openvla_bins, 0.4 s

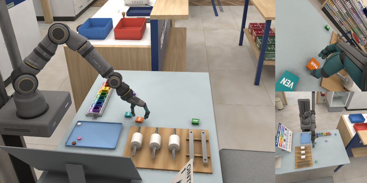R 10 115 1375, 4 86 51, 96 11 -26, 44, tips 13 12 105, 18 67 105, 4 69 105. Base. Camera 1682, -5 -86 -51

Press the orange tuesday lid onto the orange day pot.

128 136 133 128 128 128 150 127 125 128 128 131 128 128 129 128 128 128 128
